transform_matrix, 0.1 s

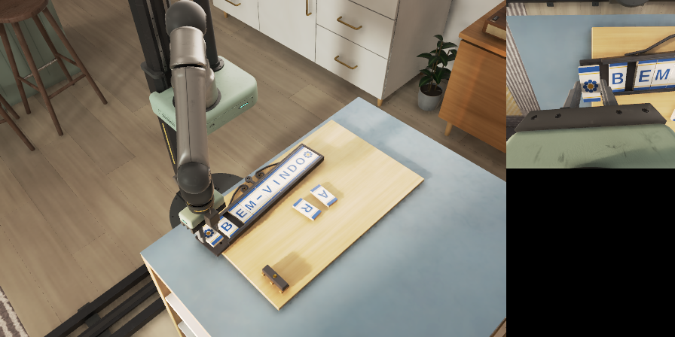R 497 -308 63, 0 0 -100, -8 100 0, 35. Base. Camera 1144 -625 1091, -53 40 -75, 66 75 -7
matrix: -0.997 -0.077 0.001 0.497 -0.077 0.997 -0.002 -0.308 -0.001 -0.002 -1.000 0.063; gripper: 0.035
base: 0.000 0.000 0.000

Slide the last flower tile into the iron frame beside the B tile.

matrix: -0.997 -0.077 0.000 0.500 -0.077 0.997 -0.002 -0.305 0.000 -0.002 -1.000 0.044; gripper: 0.025
